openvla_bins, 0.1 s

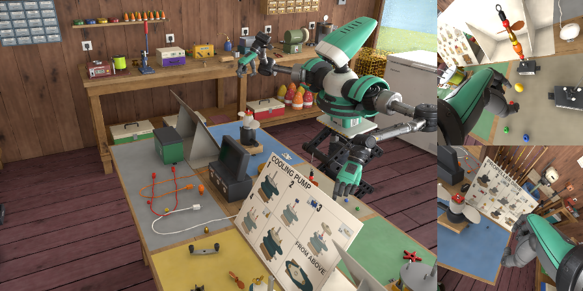R 147 -362 1805, 2 89 46, -91 20 -35, 25, tips 16 19 107, 17 75 108, 6 44 74, -10 40 66, -21 39 59. L 444 184 1269, -11 84 53, 54 -40 74, 26, tips 15 -18 124, 15 -75 125, 6 -44 74, -10 -41 66, -21 -39 60. Base. Camera 1657, -1 -89 -46

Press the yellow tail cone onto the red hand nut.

128 128 128 128 128 128 66 128 128 128 128 128 128 128 128 128 128 128 128 128 128 128 128 128 128 128 128 128 68 128 128 128 128 128 128 128 128 128 128 128 128 128 128 128 128 128 128
